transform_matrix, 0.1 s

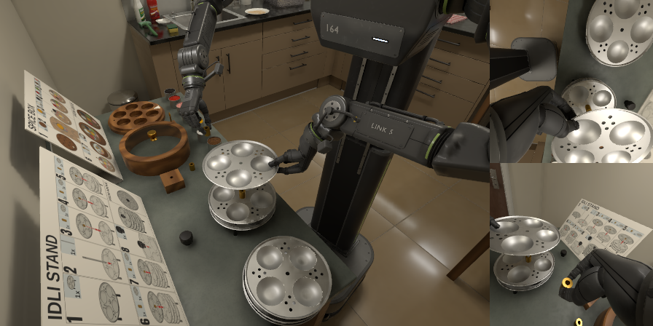R 388 -261 183, -13 38 -92, 94 33 1, 7, tips 14 25 105, 13 50 106, 6 38 52, -9 36 47, -18 35 43. L 361 -22 175, 62 -71 -34, 30 -19 94, 0, tips 10 -34 104, 15 -43 103, 6 -45 103, -8 -32 49, -18 -35 43. Base. Camera 746 297 632, -50 -55 -67, -72 69 -2
right matrix: -0.305 0.944 -0.126 0.388 0.863 0.330 0.382 -0.261 0.402 0.008 -0.915 0.183; gripper: 0.007; thumb: 0.014 0.025 0.105; index: 0.013 0.050 0.106; middle: 0.006 0.038 0.052; ring: -0.009 0.036 0.047; little: -0.018 0.035 0.043
left matrix: 0.723 0.300 0.622 0.361 0.684 -0.187 -0.705 -0.022 -0.095 0.936 -0.340 0.175; gripper: 0.000; thumb: 0.010 -0.034 0.104; index: 0.015 -0.043 0.103; middle: 0.006 -0.045 0.103; ring: -0.008 -0.032 0.049; little: -0.018 -0.035 0.043
base: 0.000 0.000 0.000

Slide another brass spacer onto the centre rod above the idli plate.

right matrix: -0.311 0.941 -0.134 0.383 0.859 0.339 0.384 -0.261 0.406 0.005 -0.914 0.185; gripper: 0.000; thumb: 0.014 0.037 0.101; index: 0.016 0.036 0.101; little: -0.018 0.035 0.042
left matrix: 0.724 0.298 0.623 0.361 0.684 -0.184 -0.706 -0.021 -0.096 0.937 -0.337 0.176; thumb: 0.015 -0.064 0.087; index: 0.016 -0.032 0.097; middle: 0.004 -0.034 0.097; ring: -0.009 -0.031 0.049
